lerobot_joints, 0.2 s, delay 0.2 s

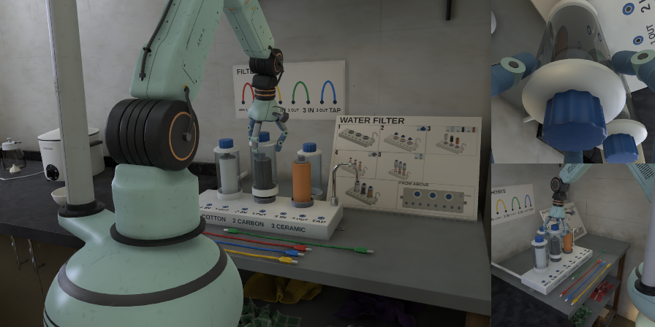R joints -21 29 98 8 44 -124, 488 223 212, 3 14 -99, -77 64 7, 72, tips 0 -43 146, 39 22 146, -39 23 146. Torso joints 318. Base. Camera -372 -605 495, 66 70 -27, 71 -70 -6
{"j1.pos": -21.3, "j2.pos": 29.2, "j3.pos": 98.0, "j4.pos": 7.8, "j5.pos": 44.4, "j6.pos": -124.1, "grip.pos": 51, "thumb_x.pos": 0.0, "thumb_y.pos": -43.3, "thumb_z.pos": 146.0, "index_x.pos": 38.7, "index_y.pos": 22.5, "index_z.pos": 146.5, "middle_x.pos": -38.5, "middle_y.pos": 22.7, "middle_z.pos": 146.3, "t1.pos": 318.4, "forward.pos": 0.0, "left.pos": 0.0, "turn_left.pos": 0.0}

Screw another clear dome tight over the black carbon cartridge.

{"j1.pos": -21.4, "j2.pos": 30.1, "j3.pos": 98.6, "j4.pos": 8.0, "j5.pos": 42.9, "j6.pos": -124.2, "grip.pos": 41, "thumb_x.pos": 0.0, "thumb_y.pos": -14.4, "thumb_z.pos": 136.9, "index_x.pos": -0.3, "index_y.pos": 1.2, "index_z.pos": 129.5, "middle_x.pos": -0.6, "middle_y.pos": 2.3, "middle_z.pos": 130.3, "t1.pos": 318.4, "forward.pos": 0.0, "left.pos": -0.1, "turn_left.pos": 0.0}
